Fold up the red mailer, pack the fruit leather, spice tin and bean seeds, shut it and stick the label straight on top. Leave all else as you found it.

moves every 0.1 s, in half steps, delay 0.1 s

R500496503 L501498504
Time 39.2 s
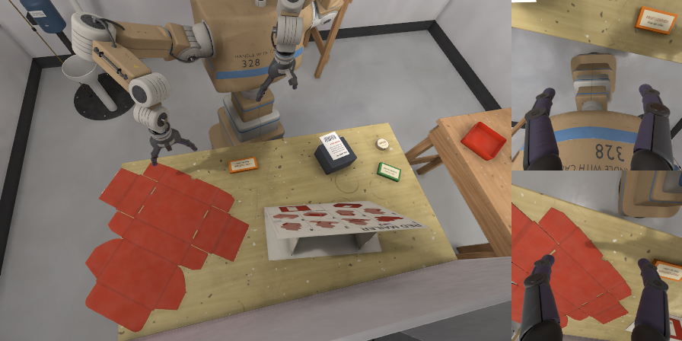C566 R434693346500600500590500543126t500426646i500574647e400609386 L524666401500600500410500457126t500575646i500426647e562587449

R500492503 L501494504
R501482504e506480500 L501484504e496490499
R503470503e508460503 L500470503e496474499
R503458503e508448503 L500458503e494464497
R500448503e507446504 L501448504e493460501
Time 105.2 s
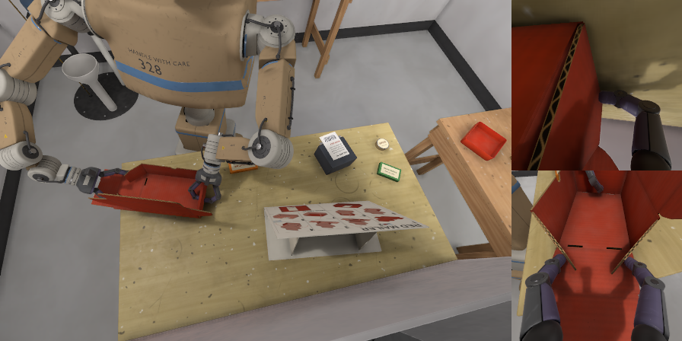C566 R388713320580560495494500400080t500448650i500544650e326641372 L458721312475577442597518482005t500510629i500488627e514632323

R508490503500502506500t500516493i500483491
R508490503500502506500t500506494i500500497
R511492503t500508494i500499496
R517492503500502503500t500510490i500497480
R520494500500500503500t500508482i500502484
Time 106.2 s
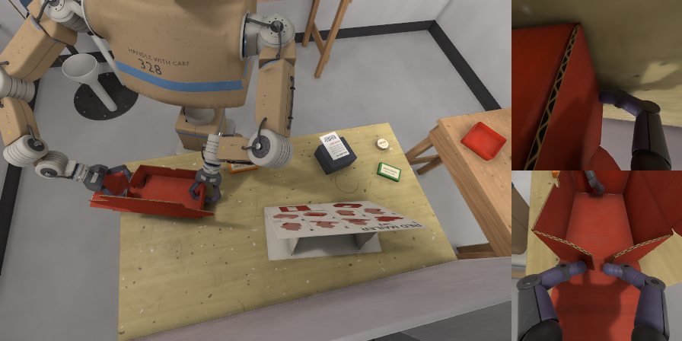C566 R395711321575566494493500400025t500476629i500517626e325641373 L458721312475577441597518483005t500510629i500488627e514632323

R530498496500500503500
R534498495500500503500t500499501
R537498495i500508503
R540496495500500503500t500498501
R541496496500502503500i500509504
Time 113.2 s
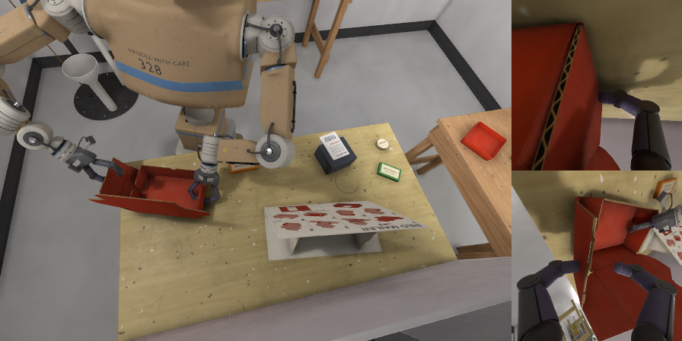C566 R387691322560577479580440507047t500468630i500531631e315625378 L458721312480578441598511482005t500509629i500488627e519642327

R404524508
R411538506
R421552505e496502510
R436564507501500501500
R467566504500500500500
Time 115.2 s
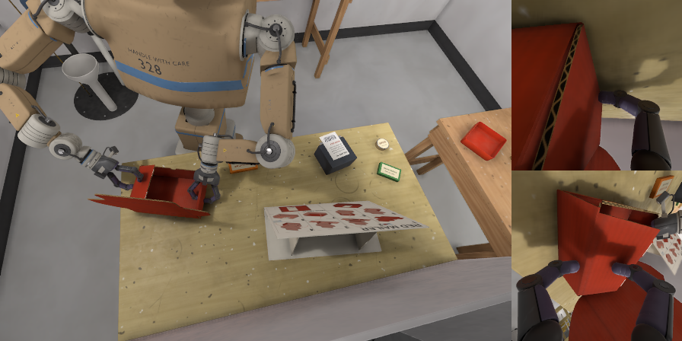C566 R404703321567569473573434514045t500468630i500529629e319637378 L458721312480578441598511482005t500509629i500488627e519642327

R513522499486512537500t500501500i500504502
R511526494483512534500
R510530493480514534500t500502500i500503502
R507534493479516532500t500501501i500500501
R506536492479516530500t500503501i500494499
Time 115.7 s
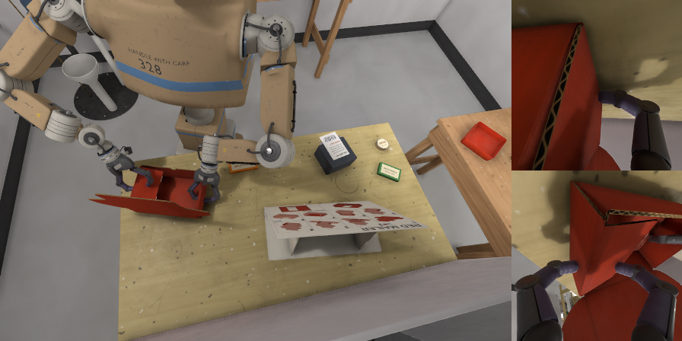C566 R405709319539580455592462512051t500466630i500534631e325639371 L458721312480578441598511482005t500509629i500488627e519642327

R504538493481514527500t500504500i500491498
R503528494486512523500
R503518497490508515500t500505499i500495499
R503510500
Rt500503500i500500501
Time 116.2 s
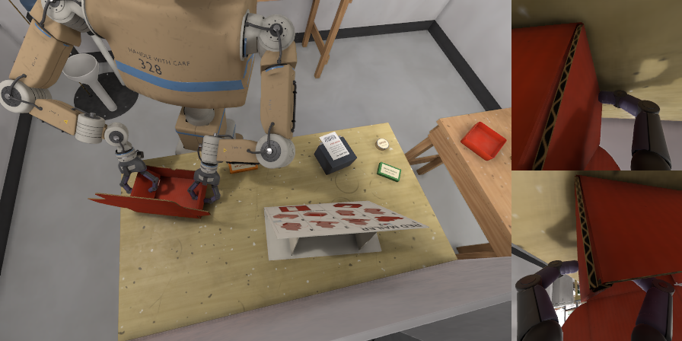C566 R405715317519579441598481506043t500468630i500527629e333648369 L458721312480578441598511482005t500509629i500488627e519642327

Rt500502501i500501501
Rt500501501i500502501
Rt500503500i500499500
Rt500508498i500492497
R501502501i500491497
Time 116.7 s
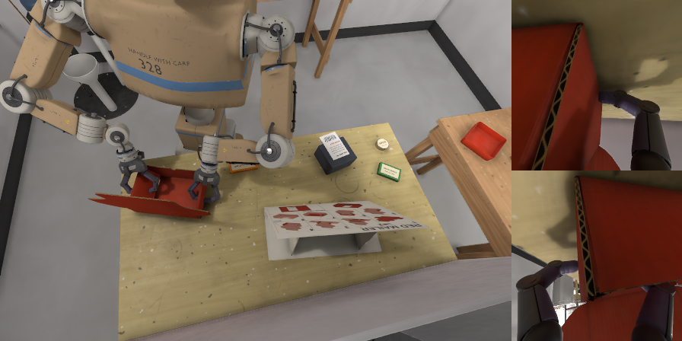C566 R405715317518579441598481506045t500468630i500529630e334648369 L458721312480578441598511482005t500509629i500488627e519642327

R499502501t500510497i500489496
R499502501499500501500t500512496i500489497
R499502501t500512496i500490497
R499500501t500512496i500491498
R499498501t500513496i500491498
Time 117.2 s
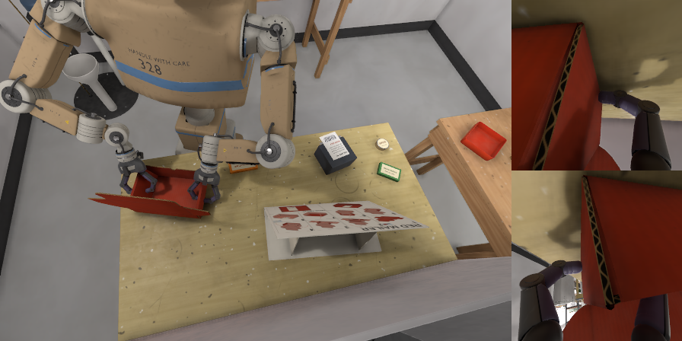C566 R403716317518578440598482505030t500473629i500520628e333648369 L458721312480578441598511482005t500509629i500488627e519642327

R499498501t500513496i500491498
R499498501497498500500t500513495i500490497
R499498501t500513495i500490496
R497498500499500501500t500514494i500488495
R497500500499502504500t500514493i500486494
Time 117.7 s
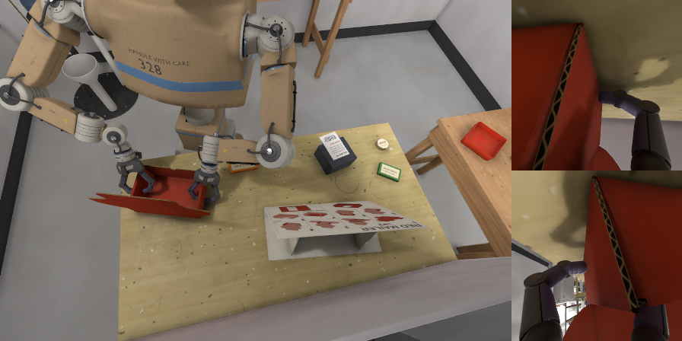C566 R402716317518578440598482506020t500479629i500516629e331647371 L458721312480578441598511482005t500509629i500488627e519642327

R497498500497504506500t500515493i500484493
R497498500499504507500t500515492i500483493
R497498500499504507500t500515491i500481491
R497500500500506508500t500516490i500480490e514504489
R497500500500506508500i500478488
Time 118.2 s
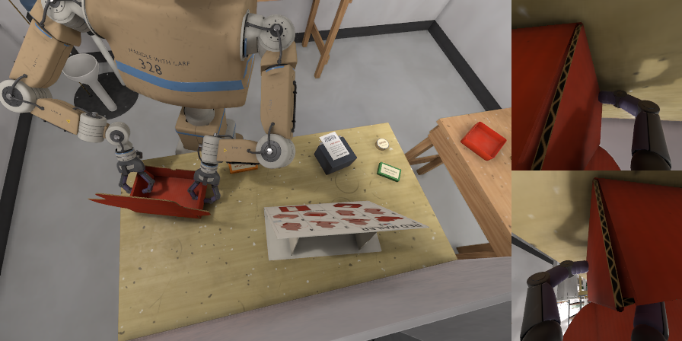C566 R401716317512578438599486503018t500482630i500517630e333648370 L458721312480578441598511482005t500509629i500488627e519642327

R499500499500506508500t500516489
R497500500500506508500
R497498500500504508500t500517487i500476487
hold
hold
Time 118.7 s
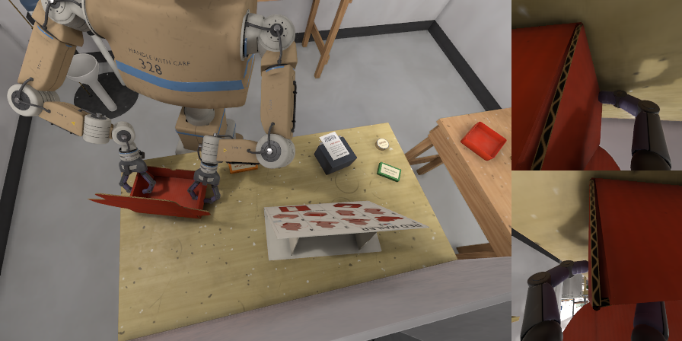C566 R401716317505578438600492498018t500482631i500517629e337651369 L458721312480578441598511482005t500509629i500488627e518642327

Rt500518486i500475486
hold
Rt500519485i500474485
R497500500
R497500500500502503500t500520484i500473484
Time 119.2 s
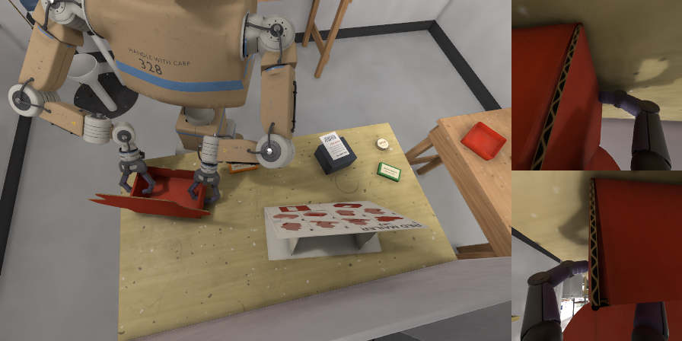C566 R401716317505578438600492498016t500483631i500516629e337652369 L458721312480578441598511482005t500509629i500488627e518642327

hold
R500500500500502506500i500477487
R501498501500504506500t500520486i500480491
R504496501501506507500
R504498501500506508500
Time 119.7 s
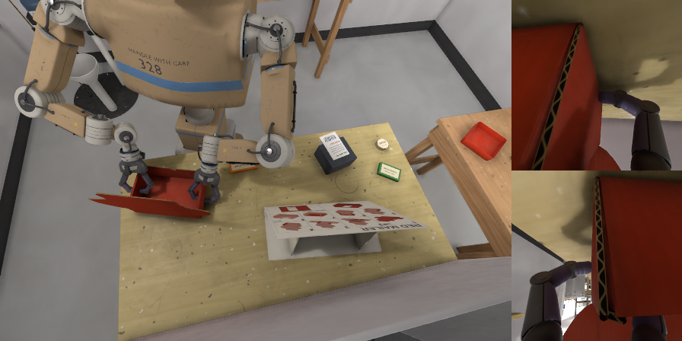C566 R400716317500579438600496495004t500487629i500509627e339654370 L458721312480578441598511482005t500509629i500488627e519642327

R504498501500506508500t500519484i500479489
R506498500501504507500
R504498501501504504500
hold
hold
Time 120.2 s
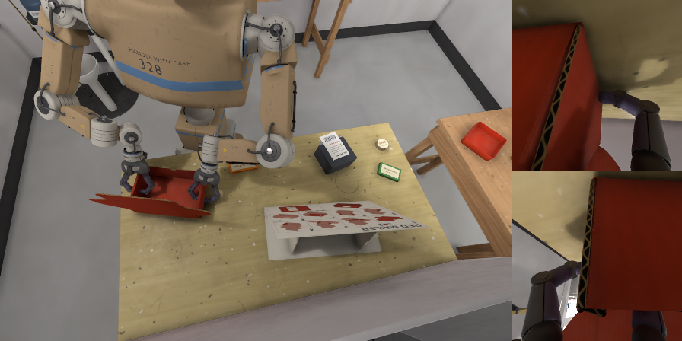C566 R400716317494579439600501491004t500488630i500508628e345662374 L458721312480578441598511482005t500509629i500488627e519642327

R503500500499498499500
R504502499499496496500t500516486i500484492
R504504499500492492500t500514489i500489496
R506508500500490486500t500512490i500492498e465434459
R506514500500486483500t500511491i500494499
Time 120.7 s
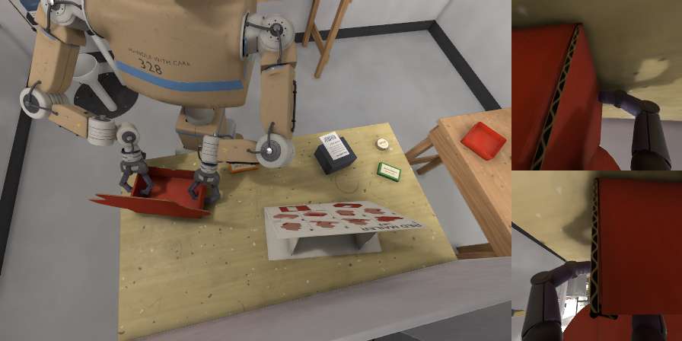C566 R400716317500578438600496495004t500488629i500508629e341656370 L458721312481578441598511482005t500509629i500488627e519642327

R504518499500484480500t500510493i500496500
R506522500502486482500t500507498i500492496
R506524500502490487500t500506500i500492497
R507524499500494494500i500492497
R506526500500496497500i500493499
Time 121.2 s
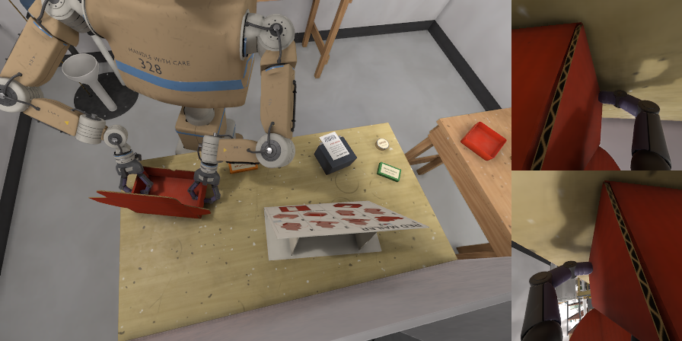C566 R400719316516577438598483505006t500487628i500510627e332643366 L458721312481578441598511483005t500509629i500488627e519642327

R507522501
R506518503t500506498
hold
Ri500494499
hold
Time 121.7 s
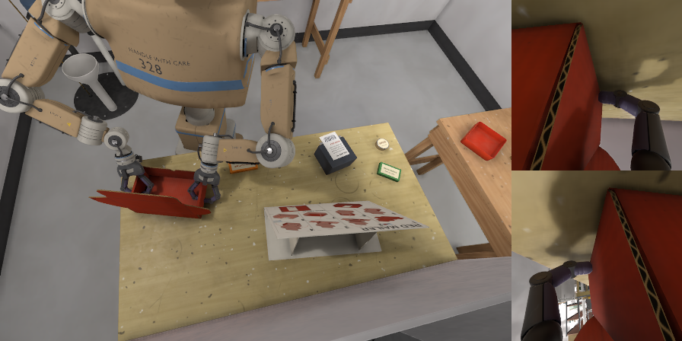C566 R400721316517577438598482506006t500486628i500509627e332643366 L458721312481578441598511483005t500509629i500488627e519642327

hold
R506510503t500503499i500497500 L501506504t500491494i500514493
Rt500499500i500499500 Lt500499500i500501500
R506508503t500498500i500502500 L503504506499502499500t500502500i500499500
R504502501t500496500i500504500 L503502506t500504500i500496501
R503498503t500490501i500512502 L501500504t500513501i500490502
R503496503t500481502i500520503e503494494 L501496504t500522501i500479504
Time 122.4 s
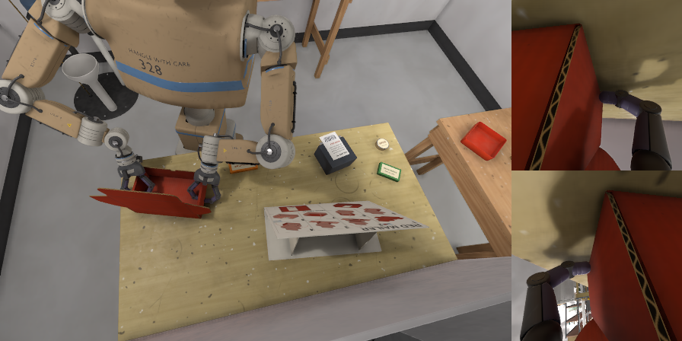C566 R400722316518577439598482506012t500483628i500512627e333644366 L458722312480578441598511482011t500512629i500485628e519642327

R501494501t500486502i500517503 Lt500517501i500482503
R501490501t500493502 L501492504500500500500i500491501
R501474504504500499500 L501476504504502501500
R500456506510498496500 L503458503511504506500
R499436507516496493500t500501499 L504436504518506510500i500501500
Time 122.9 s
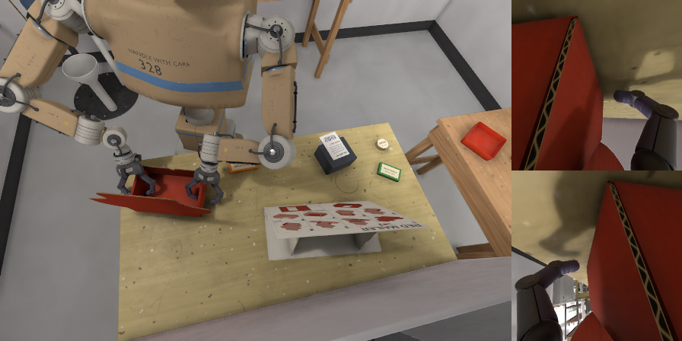C566 R401718316519578441598481506046t500468631i500530630e332642366 L458718312479580443597512481047t500532630i500468631e520642327

R496422507520496492500 L506420503523506514500e545446483
R494424508523498492500 L506420503521506513500
R494434508520498494500 L504432504518506510500
R496450507516498496500 L503450506514504509500
R499470504510498499500 L501470504510504504500
